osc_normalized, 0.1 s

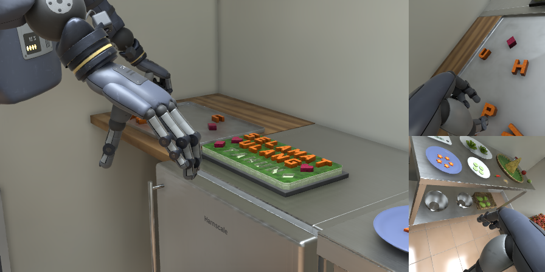R 473 -387 252, 0 0 -100, 100 0 0, 96, tips 15 -12 123, 21 106 124, 4 106 125, -13 107 122, -28 104 102. L 174 655 69, 0 0 -100, -92 -38 0, 15, tips 15 -26 124, 15 -68 125, 6 -43 74, -10 -41 66, -21 -39 59. Base. Camera 696 -1068 510, -20 93 -30, 98 21 -2

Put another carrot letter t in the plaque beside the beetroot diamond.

[0.000, 0.000, 0.000, 0.000, 0.000, 0.000, -1.00, 0.000, 0.000, 0.000, 0.000, 0.000, 0.000, 0.000, 0.000, 0.000, 0.000, 0.000, 0.000, 0.000, 0.000, 0.000, -0.077, 0.083, -0.032, 0.001, 0.002, 0.040, 0.69, 0.000, 0.000, 0.000, 0.000, 0.000, 0.000, 0.000, 0.000, 0.000, 0.000, 0.000, 0.000, 0.000, 0.000, 0.000, 0.000, 0.000, 0.000]
